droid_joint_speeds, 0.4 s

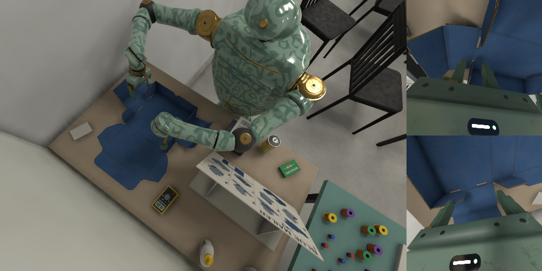R joints 55 77 -46 123 110 -105 -22, 427 -365 105, 19 2 -98, 97 12 20, 98. L joints 88 -8 -82 58 140 -124 116, 447 -87 91, -37 -4 -93, 11 -99 0, 35. Torso joints 297. Base. Camera 662 172 897, -31 -18 -93, -65 76 7

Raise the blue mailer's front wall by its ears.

[-0.09, 0.04, 0.04, 0.03, -0.24, 0.28, -0.10, 0.10, -0.02, -0.12, 0.14, -0.39, -0.60, 0.11, -0.38, 0.65, 0.000, 0.000, 0.000, 0.000]
